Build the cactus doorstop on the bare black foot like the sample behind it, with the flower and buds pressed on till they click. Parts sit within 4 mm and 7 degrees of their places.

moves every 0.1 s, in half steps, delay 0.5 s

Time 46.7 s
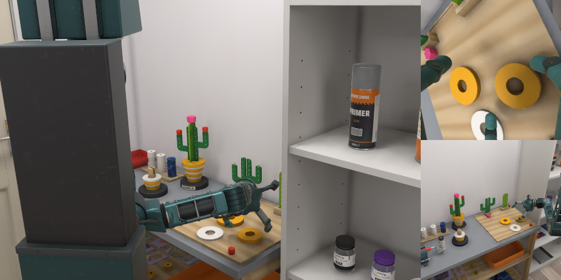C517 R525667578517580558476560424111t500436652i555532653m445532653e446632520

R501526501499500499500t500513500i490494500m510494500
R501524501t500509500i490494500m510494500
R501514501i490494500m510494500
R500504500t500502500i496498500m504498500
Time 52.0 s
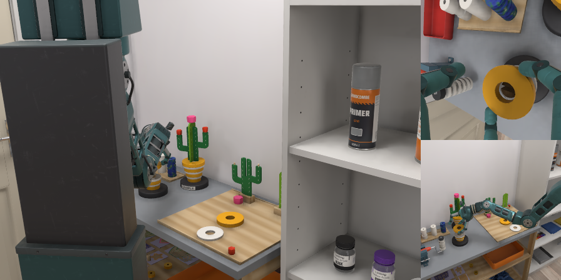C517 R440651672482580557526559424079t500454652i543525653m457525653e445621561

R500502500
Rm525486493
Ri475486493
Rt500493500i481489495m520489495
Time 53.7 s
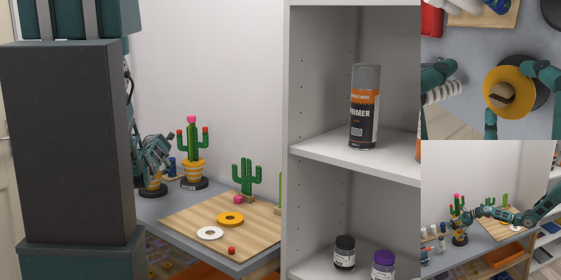C517 R440660672482580557526559424088t500444652i544525652m456525652e445621561

Ri497498500m502499500
Ri498499500m501499500
Ri499500500m500500501
Ri500500501m499500500
Ri501501500m499501500
Ri502501500m499501500
Ri502501500m498501500
Ri503502500m497502500
Ri503502500
hold
R500488500
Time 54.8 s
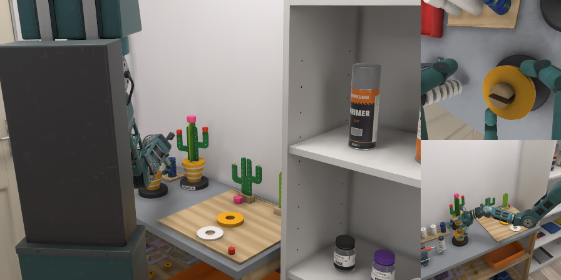C517 R440660672482581557526559424090t500444652i545526653m455526653e445621561

R500468500
R505454491499500499500
R515454475495502493500
R529462451493502490500
R542474428488504489500
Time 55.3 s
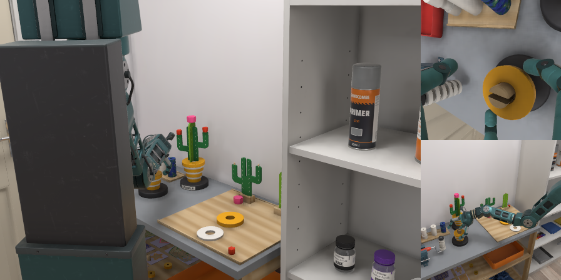C517 R440660672482580557526559424095t500444652i548528653m452528653e445621561

R552486412485504486500
R554494406484502488500
R554500406484502488500
R556504407483502489500
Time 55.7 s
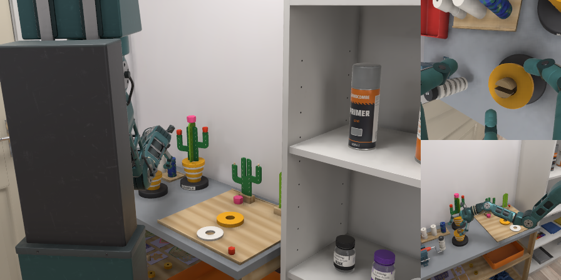C517 R441652670484582556527558423095t500444652i548528653m452528653e445622559

R556506407481502491500
R556508407481500491500
R556510407480500492500
R554512409479500494500
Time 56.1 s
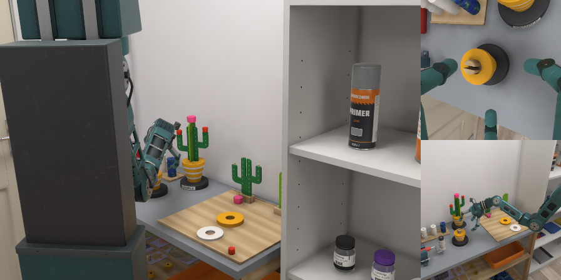C517 R452648653493587548530548417095t500444652i548528653m452528653e446627549

R554514409479500494500
R556516407479500497500
R556518407480500498500
R556520410482500499500
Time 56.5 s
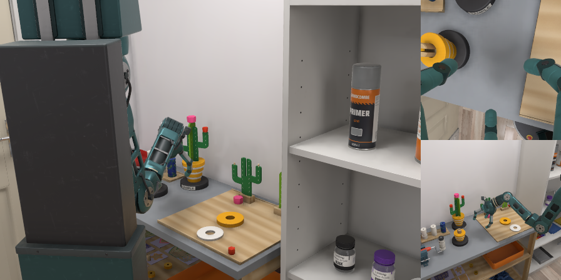C517 R464649632500593537531535412095t500444652i548528653m452528653e447630540

R556524410480500501500
R555530412482500502500
R552542417482500502500
R545556427483500503500
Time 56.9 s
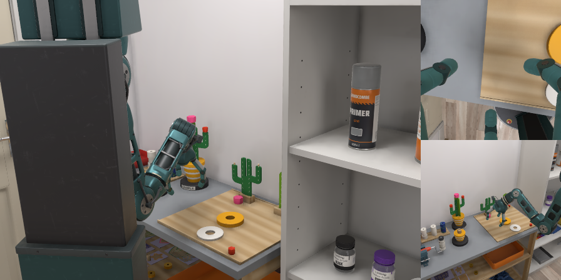C517 R476652612504597523532521408095t500444652i548528653m452528653e448631533

R533560446486500503500
R517556470490500502500
R507538490494500500500
R501518499
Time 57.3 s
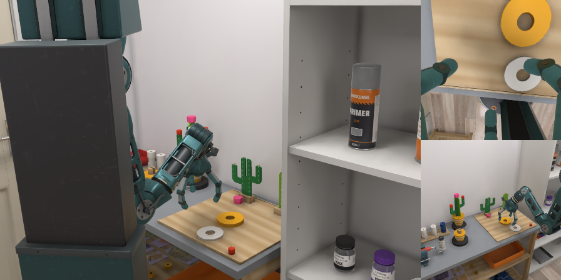C517 R487657593503599511531509406095t500444652i548528653m452528653e449631529

hold
hold
hold
R500510500t500505500i496498500m504498500
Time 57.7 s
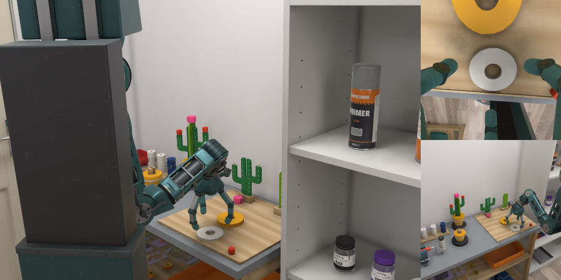C517 R495669581500600501531501405095t500444652i548528653m452528653e449631526

R500522500
R500526500t500505500i496498500m504498500
R499524501500500503500t500505500i496498500m504498500
R499514501t500505500i496498500m504498500
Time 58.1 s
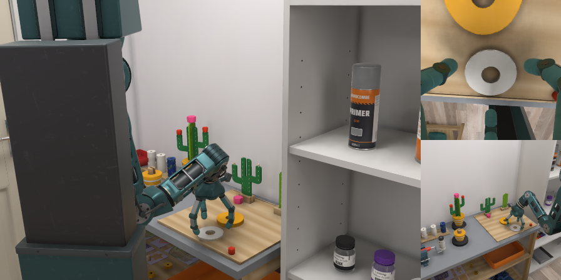C517 R495671580501600500531500405095t500444652i548528653m452528653e449632526

R501504501t500505500i496498500m504498500
Rt500505500i496497500m504497500
Rt500505500i496497500m504497500
Rt500505500i496497500m504497500
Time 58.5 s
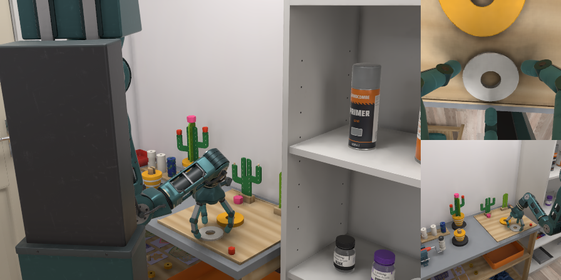C517 R495676580500600500531500405087t500449652i545526653m455526653e448632526

Rt500501500i499499500m501499500
Rt500504499i494496499m506496499
Rt500505499i493496499m508496499
Rt500506499i492495498m508495498
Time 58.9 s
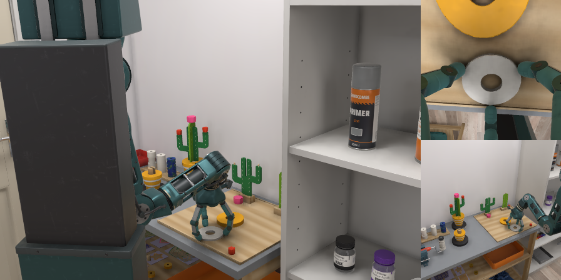C517 R495677581499600500531500405076t500455652i541524653m459523653e448632526

Rt500506500i492496499m508496499
Rt500506500i492495499m508495499
Rt500505499i492495498m509495498
Rt500506499i490494498m510494498
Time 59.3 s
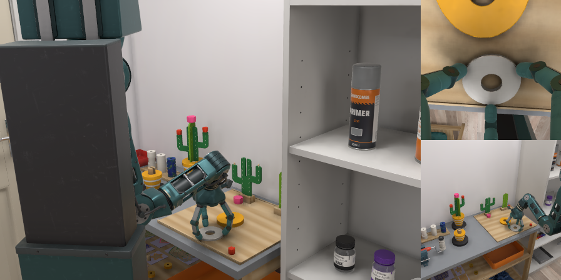C517 R495677581499600500531500405071t500457652i539522653m462522652e448632526

Rt500506498i489494497m511493497
Rt500507498i488493497m513493497
Rt500508498i487492497m514492497
R500500500t500509498
R497482503500498500500
R495458509
R483434528500496500500
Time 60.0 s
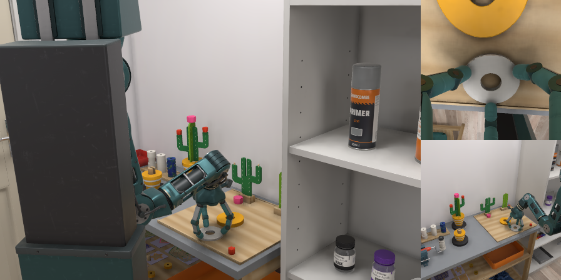C517 R495676580499600500531500405063t500462652i535520652m464521652e448632526

R469424551500496500500
R456432571500494500500t500509498i488493497m512493496
R451446583500494500500t500508499i491495498m509495498
R448460588500494500500t500499502i503502503m498501503
R465478558t500498503i503502504m497502504
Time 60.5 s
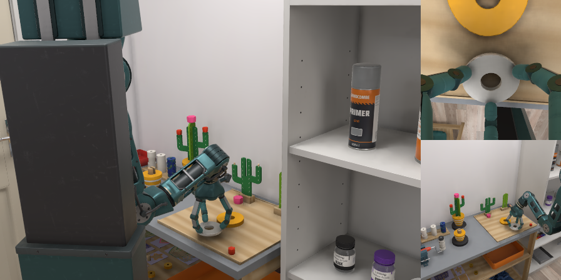C517 R494671582500600500532500405061t500463652i534520652m466520653e449631527

Rt500499503i502501504m498501504
Rt500502501
R501498499500500500500t500504500i496498500m503498500 B500500500
Rt500505500i495497500m505497500
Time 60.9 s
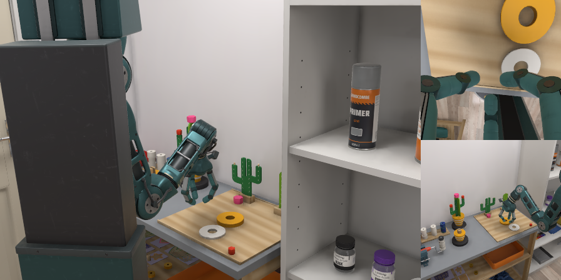C517 R485657597500600500536500407027t500476649i518510648m482510648e453630535

R499500501t500505500i495497500
Rt500505500i496497500m504498500
Rt500505500i495497500m505497500
Rt500505500i495497500m505497500
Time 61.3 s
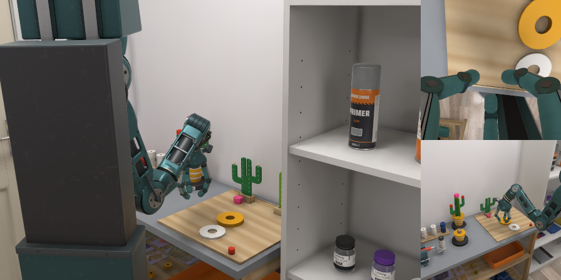C517 R482655602500600500537500407032t500475653i521512653m479512653e454629539

Rt500505500i495497500m505497500
Rt500505500i495497500m505497500
Rt500505500i495497500m505497500
Rt500505500i495497500m505497500
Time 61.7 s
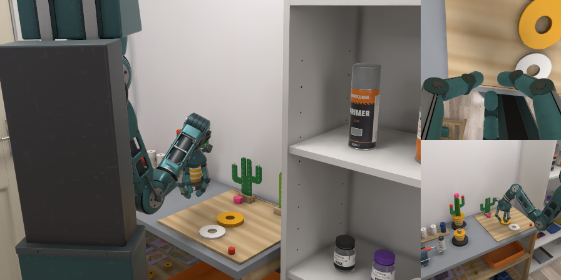C517 R481655602500600499537499407021t500481652i516509653m484509653e454629539

Rt500505500i495497500m505497500
Rt500499500i503501499m498501499
R504490496t500492500i508505499m492505499
R508480488t500486500i513508499m487508499
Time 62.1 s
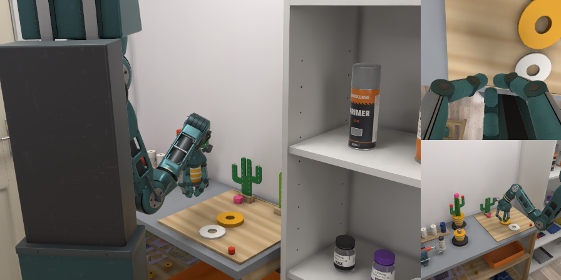C517 R481655602500600499537499407008t500487652i510506653m490506653e454629539

R522486471500502500500t500483500i516509500m484509500
R536504452500504500500t500482500i517510501m483510501
R547524437500504500500t500482499i517510500m483510500
R551542430500506500500t500482500i517510500m483510500
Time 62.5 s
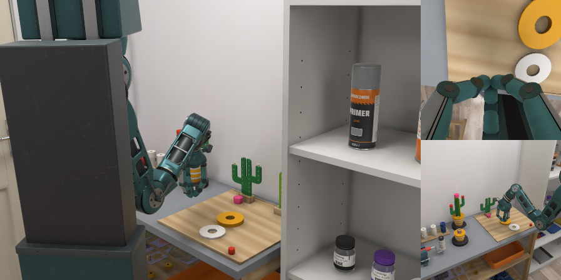C517 R481655602500600499537499407003t500490653i508505653m492505653e454629539

R546558439500506500500t500482500i517510500m483510500
R535570453500504500500t500482500i516509500m484509500
R520564475t500488500
R510550490499502499500
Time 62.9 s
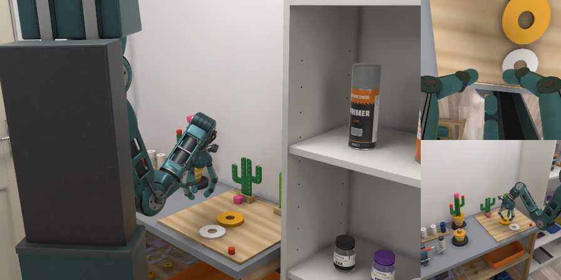C517 R487654595500600500536500407043t500470653i525515653m475515653e455629537

R503528497
hold
hold
R500500500
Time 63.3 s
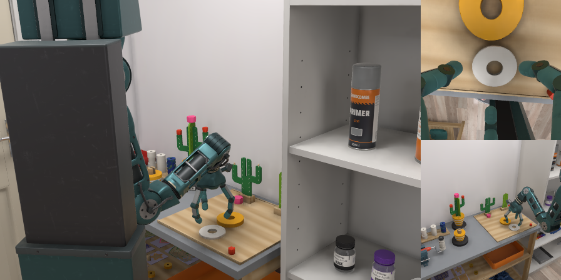C517 R496667583500600500532500405087t500448653i545526653m455526653e452631530

R500502500t500502500i498499500m502499500
R499510501t500505500i496498500m504498500
R499520501
R499524501501500501500t500505500i496498500m504498500
R499524501t500505500i496498500m504498500
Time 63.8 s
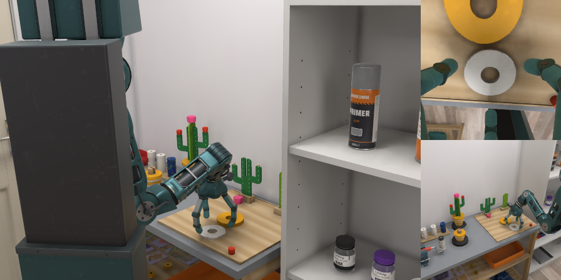C517 R497672582500600500532500405095t500444653i548528653m452528653e451631528

R499514499t500505500i496498500m504498500
R499506499t500505500i496498500m504498500
R500500500t500505500i496497500m504497500
Rt500505500i496497500m504497500
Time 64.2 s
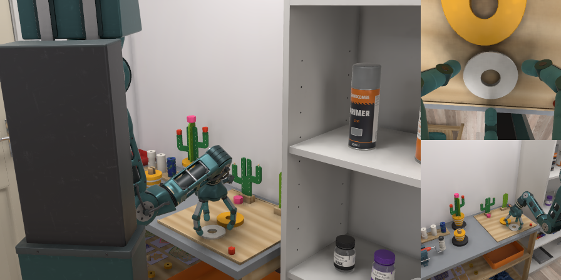C517 R497674583500600500532500405087t500448653i545526653m455526653e451631528

Rt500500499i499500500m504497500
Rt500502499i497498499m503498499
Rt500506499i492495499m507496499
hold
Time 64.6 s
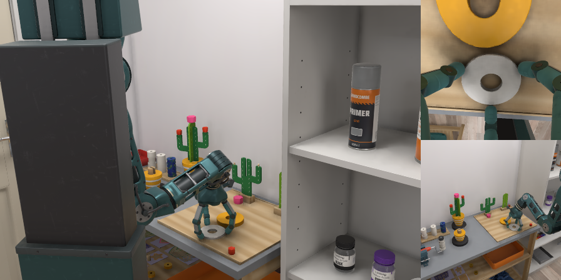C517 R496677583499600500532500405077t500454653i541524653m459524653e450631527

Rt500507499m506496499
Rt500506499i493496499m507496499
R500504500500500500500t500506499i492495498m508495498
Rt500506499i491495498m509495498
Rt500507499i490494498m510494498
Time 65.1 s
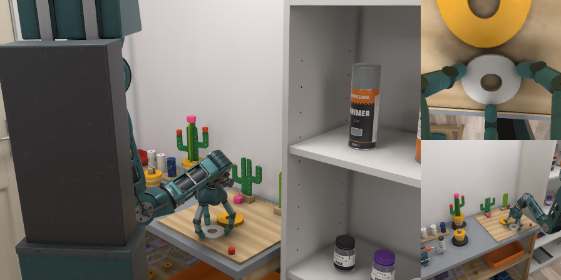C517 R496677583500600500532500405070t500457652i538522652m463522652e450631527

Rt500508499i489494498m511493498
Rt500509498i488493497m513493497
R499506501t500510498i487492497m514492497
hold
R499502501
R499496501
R499490501
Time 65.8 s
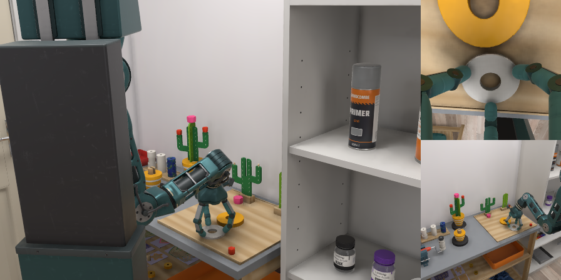C517 R496676583500600500532500405062t500462652i535520652m465520652e450631527

R500482500
R499468501
R495452506
R484438526500496500500
R469430551500494500500
R456436571500494500500
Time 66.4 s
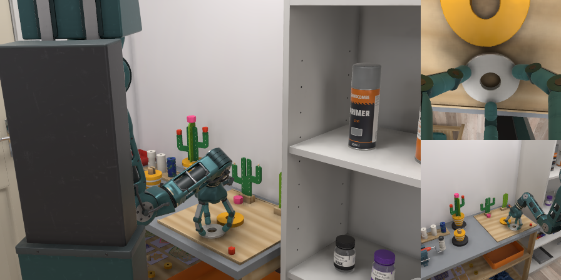C517 R496675583500600500532500405061t500462652i535520652m466520652e450631528

R449450581500494500500
R444462587500494500500
R443470589501494501500
R441474590501494501500
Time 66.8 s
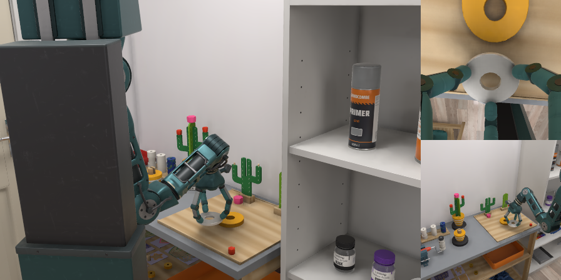C517 R494664586500600501533501406061t500462652i535520652m466520653e452631530

R440478591501494501500
R441480593501494501500
R441482593500494500500
R441484593501494499500
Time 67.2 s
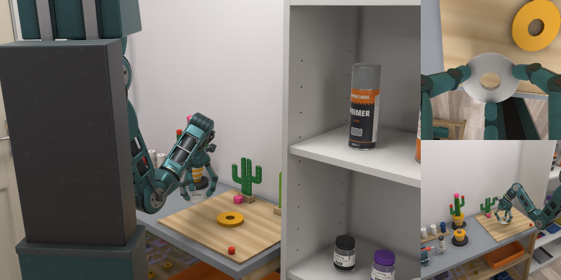C517 R483654604500600500537500407061t500462652i535520652m466520653e455628539

R440486591503494500500
R440488591501494501500
R443490591501494501500
R443494591503494500500
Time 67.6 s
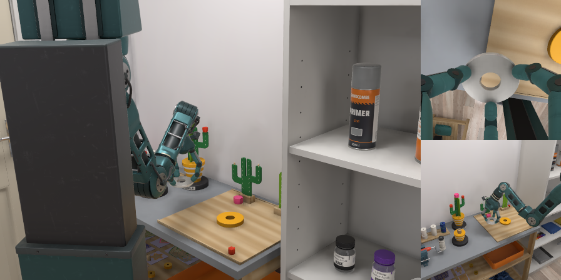C517 R470649624500600500542500409061t500462652i535520652m466520653e455624553

R441498593503494500500
R443506589501494501500
R448516583
R464528559503496500500
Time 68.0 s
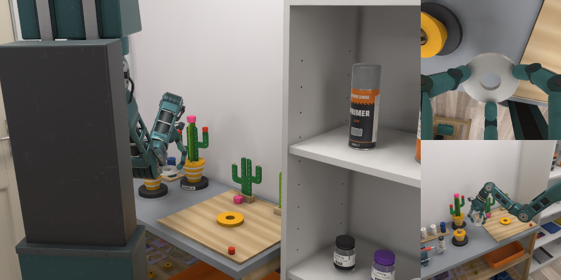C517 R457646643500600500546500411061t500462652i535520652m466520653e452617567

R483532530
R495524512
hold
R501502499
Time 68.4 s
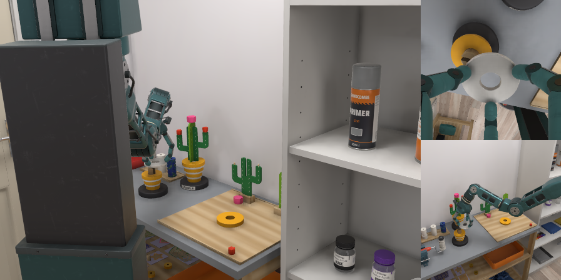C517 R445647662499600500549500413061t500462652i535520652m466520653e447605581

hold
hold
R501508501
R503520500497500500500
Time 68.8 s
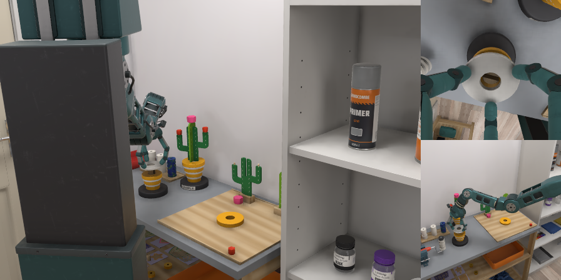C517 R441652669500600501550501414061t500462652i535520652m466520653e445598587

R501528499
R500532500
R500524500
hold
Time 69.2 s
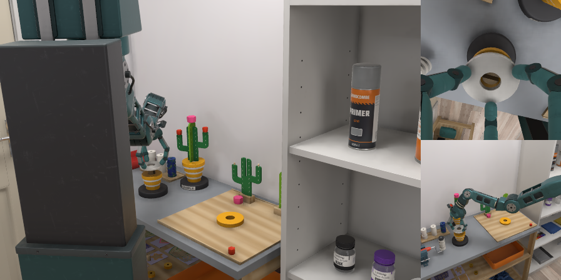C517 R441653669500600501550501414061t500462652i535520652m466520653e445599587

hold
hold
Rt500501500i494497499m506497499
Rt500483502i511507502m489507502
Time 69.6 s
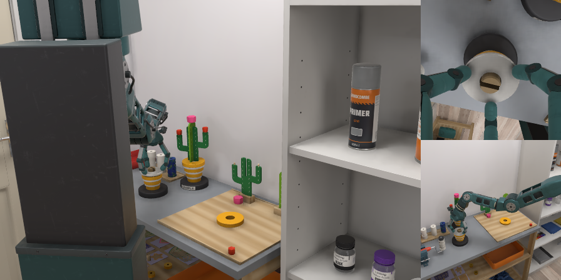C517 R441659669500600500551500414061t500462652i535520652m466520653e445598588

Rt500470501i525514501m475514501
Rt500467499i528516499m472516499
Rt500480498
Ri508505498m492505498
Rt500499500
hold
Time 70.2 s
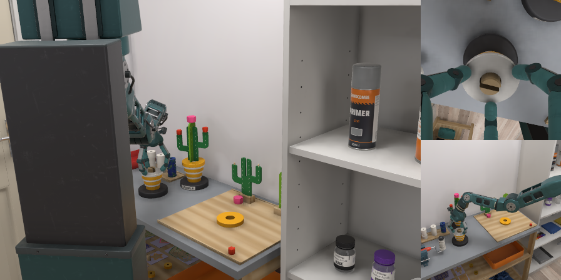C517 R441659669500600500550500414063t500460653i535520653m465520653e445598588

hold
hold
hold
R500498500
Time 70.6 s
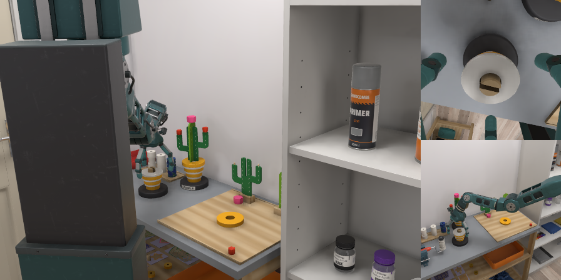C517 R441659669500600500550500414125t500429652i561535652m439535652e445598588

R500482500500498500500
R503462497503498500500
R519454485506492500500
R537460466510486498500
R557470447514482497500
R574482432517478494500
